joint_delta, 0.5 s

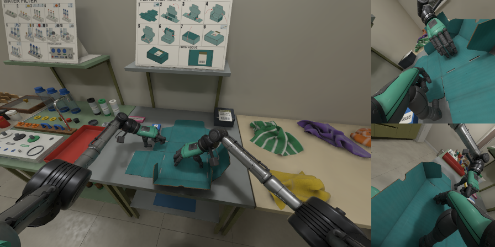R joints 38 17 -46 80 66 -70 -53, 460 20 15, 2 3 -100, 3 100 3, 96, tips 16 -11 122, 21 106 124, 5 100 125, -13 107 122, -28 103 103. L joints 48 21 -24 41 82 -80 -90, 566 194 14, 3 -22 -98, -15 96 -22, 28, tips 16 -17 107, 16 -77 107, 6 -43 74, -10 -41 64, -22 -40 58. Torso joints 352. Base. Head 4 38. Camera 99 6 561, 77 6 -63, 7 -100 0

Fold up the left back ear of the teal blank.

R499495492479494499496499t504503500i499500500m499504502r500499500l500502500 L513486497453493514473501t500500500i500500500m500500500r500501502l500501502 B500500500
